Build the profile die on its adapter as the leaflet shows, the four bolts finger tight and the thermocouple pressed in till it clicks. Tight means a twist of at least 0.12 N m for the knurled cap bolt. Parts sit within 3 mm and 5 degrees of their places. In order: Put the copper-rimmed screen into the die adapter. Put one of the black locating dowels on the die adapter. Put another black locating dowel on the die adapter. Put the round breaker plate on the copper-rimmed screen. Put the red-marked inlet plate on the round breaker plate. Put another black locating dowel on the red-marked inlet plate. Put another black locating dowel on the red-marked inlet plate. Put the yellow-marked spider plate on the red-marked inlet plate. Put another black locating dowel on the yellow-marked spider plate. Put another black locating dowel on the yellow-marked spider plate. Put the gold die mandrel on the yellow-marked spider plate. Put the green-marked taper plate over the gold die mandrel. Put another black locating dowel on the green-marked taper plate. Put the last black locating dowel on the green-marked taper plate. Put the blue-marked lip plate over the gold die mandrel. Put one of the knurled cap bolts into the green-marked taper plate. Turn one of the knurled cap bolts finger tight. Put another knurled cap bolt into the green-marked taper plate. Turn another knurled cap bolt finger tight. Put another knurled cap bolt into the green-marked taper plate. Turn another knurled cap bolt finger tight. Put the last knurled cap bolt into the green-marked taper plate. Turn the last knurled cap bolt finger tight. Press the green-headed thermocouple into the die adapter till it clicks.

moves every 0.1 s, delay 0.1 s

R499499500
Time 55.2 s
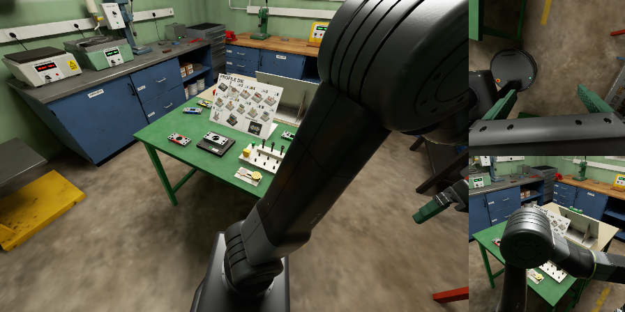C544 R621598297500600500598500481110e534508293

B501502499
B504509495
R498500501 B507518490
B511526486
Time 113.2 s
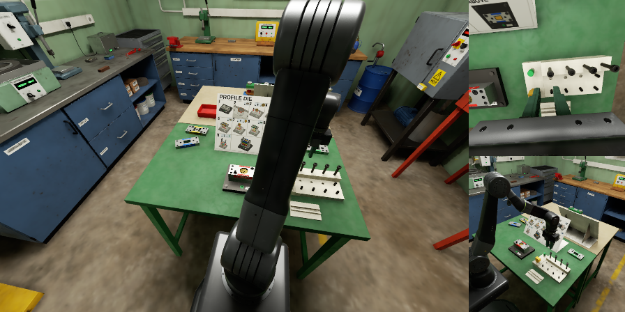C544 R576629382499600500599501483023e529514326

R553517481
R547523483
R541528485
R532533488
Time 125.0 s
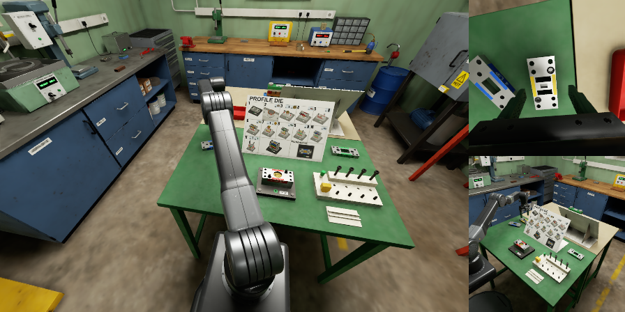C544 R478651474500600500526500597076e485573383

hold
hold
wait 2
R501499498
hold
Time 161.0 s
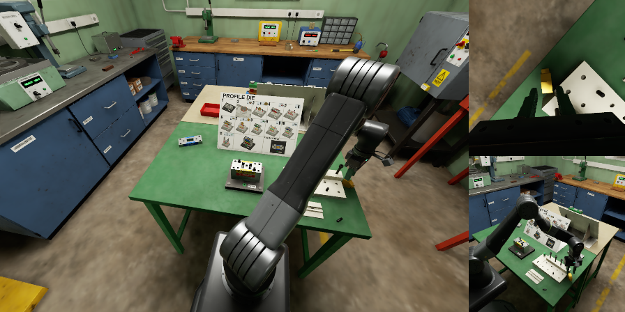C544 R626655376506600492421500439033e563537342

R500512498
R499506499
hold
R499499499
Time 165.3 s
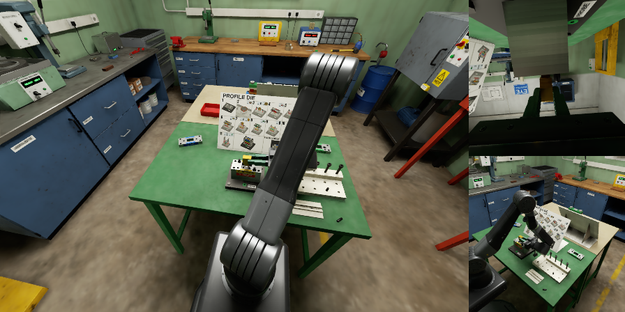C544 R514633384402512518482500402021e550537351

R497504500
R498505500
R499504500
R499504499
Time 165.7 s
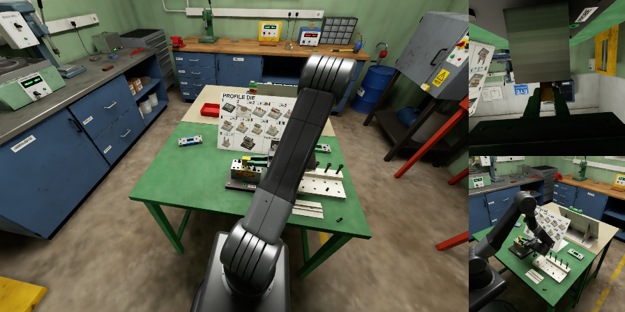C544 R513635384402512518482500402021e550538353

R499505500500500500500
R499505500
hold
hold
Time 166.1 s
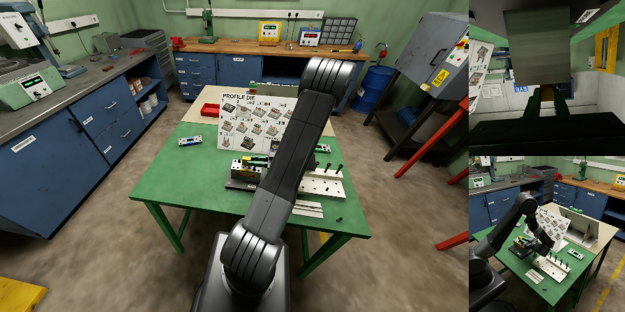C544 R513635385402509518482500402021e551540354

R498502500
R499499500
R500498499
R501497499
R500499499
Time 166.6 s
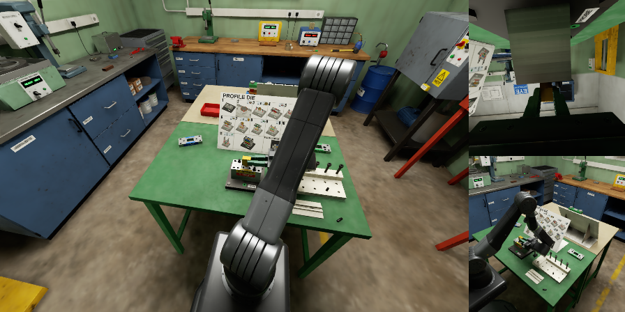C544 R513635385402512517482500402021e550538353

R500501499
R499501499
R499502499
hold
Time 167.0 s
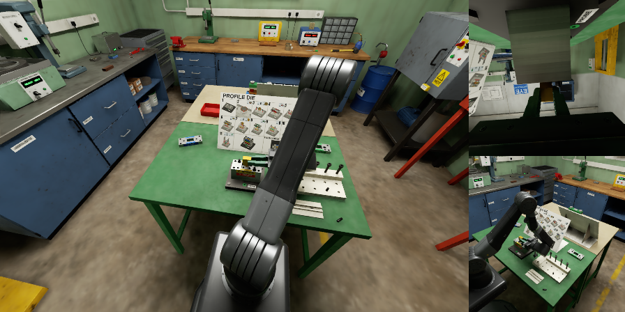C544 R514635384402512518482500402021e551539353

hold
R499501499
R500501498
hold
hold
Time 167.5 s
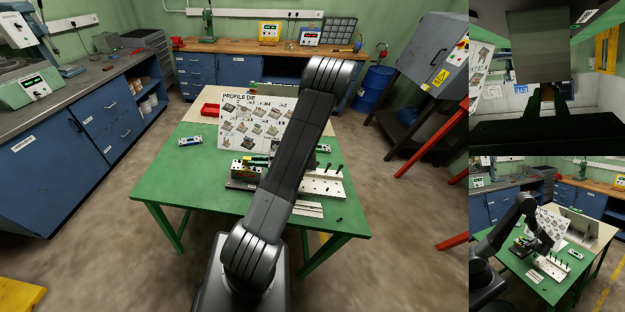C544 R514635384402511518482500402021e551539353

R500499499
R500499498
hold
R499500499
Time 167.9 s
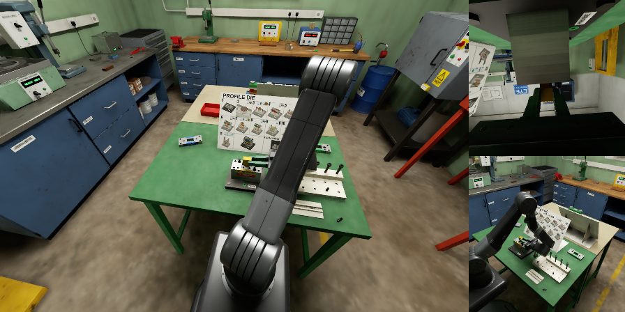C544 R514636384402512518482500402021e551539353

hold
R499500499
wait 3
R499501499
R499502499
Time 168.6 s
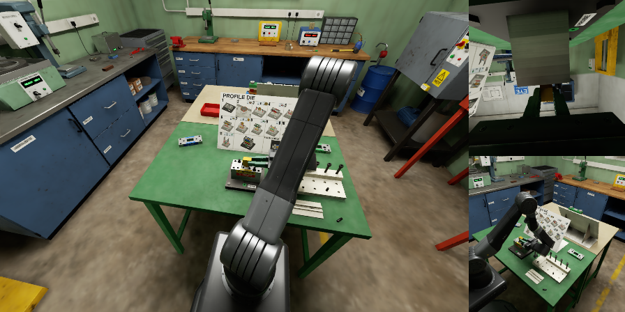C544 R514636384402512518482500402021e551539353

R499502499
R499502499
hold
hold
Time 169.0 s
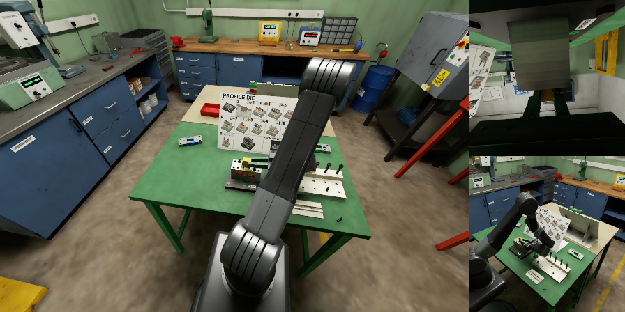C544 R514637384402512518482500402021e551540354

hold
R499500499500500500515
R499500499500500500512
hold
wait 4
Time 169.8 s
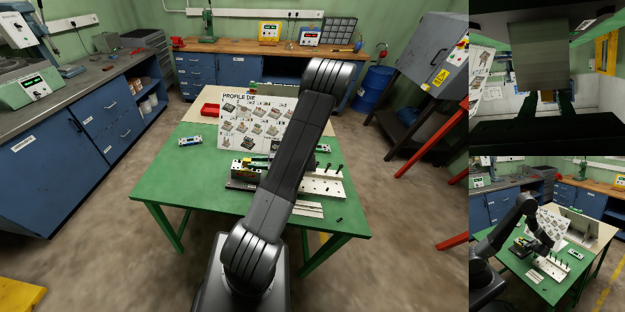C544 R514638384402512518482500402033e552540354

hold
R503490500500500498540
R510481502500500496540
R528481507498500489540
R547486513497500482540
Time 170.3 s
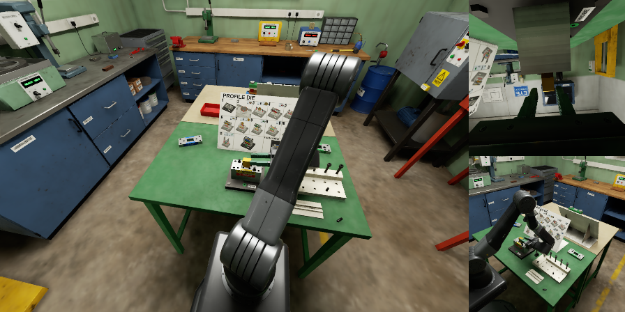C544 R518633385403517517482500402033e550536351

R558494516496501479538
R562502516496501477500
R564506517496501476500
R563507518496500476500
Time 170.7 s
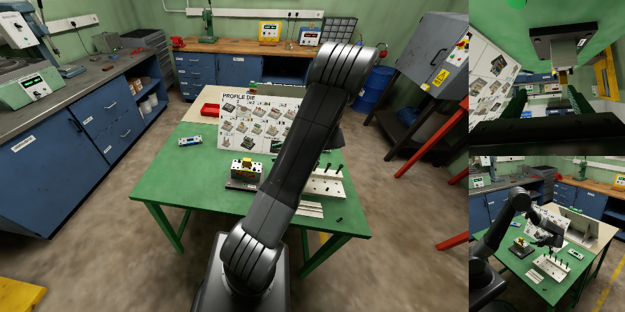C544 R543631392414548516482500402074e550530342

R563507521495500476500
R563507523495501476500
R561507525496501475500
R560507529496501475500
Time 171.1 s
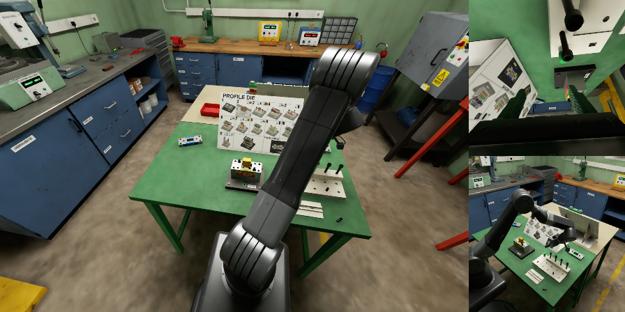C544 R572634402436576512481499402076e553533344

R557506534495500475500
R555506538495500475500
R550506543496500475500
R545508546496501476500
